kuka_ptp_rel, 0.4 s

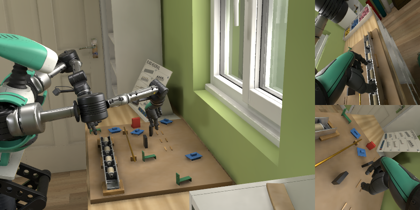R joints 115 7 -99 48 132 -65 -73, 649 70 99, 16 3 -99, -23 97 -1, 14, tips 15 26 125, 16 67 126, 6 43 74, -10 40 66, -21 39 59. L joints 131 48 -97 138 89 -51 18, 377 -5 139, 14 3 -99, -27 96 -1, 43, tips 15 -7 124, 14 -86 125, 6 -43 74, -10 -40 66, -22 -39 59. Torso joints 118. Base. Camera 393 -1501 686, 16 94 -30, 98 -18 -4

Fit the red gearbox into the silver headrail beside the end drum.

R: PTP_REL {A1 -0.15, A2 -0.30, A3 0.04, A4 -0.41, A5 0.03, A6 -0.03, A7 -0.12}
R: GRIP(14.4)
L: PTP_REL {A1 -0.05, A2 0.32, A3 -0.02, A4 0.12, A5 0.06, A6 0.06, A7 -0.22}
SET_base({forward -10.1, left 39.9, turn_left 0.07})
